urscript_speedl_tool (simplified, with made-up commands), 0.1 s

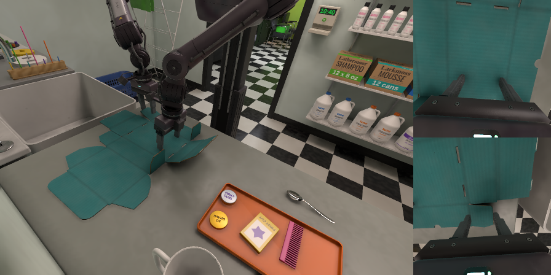R -210 439 728, 6 100 -4, -84 7 55, 51. L -97 460 551, -11 99 7, 54 0 84, 80. Base. Camera 475, 6 62 78, 100 -9 0

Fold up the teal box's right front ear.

right: speedl(in_tool([0.002, -0.082, -0.087, 0.04, -0.01, 0.01]), a=5)
right: rq_move(139)
left: speedl(in_tool([0.000, 0.000, 0.000, 0.00, 0.00, 0.00]), a=5)
left: rq_move(70)
set_base([0.000, 0.000, 0.00])
